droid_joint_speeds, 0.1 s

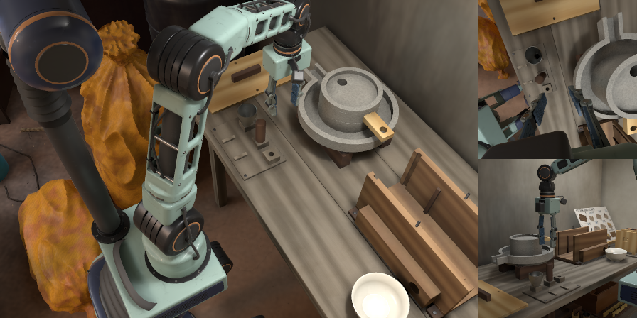R joints -17 12 11 103 -3 65 -61, 426 193 186, 2 0 -100, 100 -1 2, 56. Torso joints 239. Base. Camera -54 -475 1070, 27 52 -81, 87 -49 -2

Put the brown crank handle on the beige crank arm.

[-0.19, 0.01, 0.12, 0.45, -0.04, -0.46, 0.35, 0.60, 0.000, 0.000, 0.000, 0.00]
